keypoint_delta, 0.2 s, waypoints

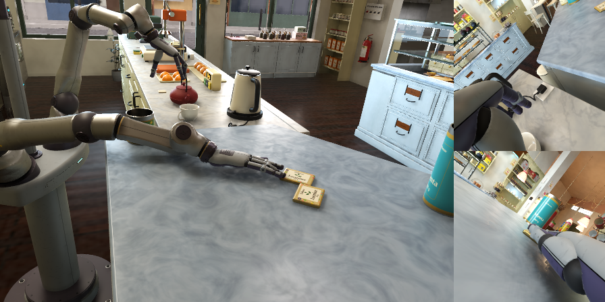R 104 518 857, 47 87 -11, 85 -48 -21, 27, tips 61 114 82, 33 157 108, 6 160 121, -22 160 106. L -223 324 1380, 0 100 0, -100 0 -3, 106, tips 17 12 136, 28 -115 137, 5 -116 138, -18 -116 134. Camera 1473, 3 43 90, 100 -6 0

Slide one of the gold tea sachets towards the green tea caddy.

R490503489496501503489508504t500500500i500500500m500493506r500500500 L500500500t500499501i500500500m500500500r500500500
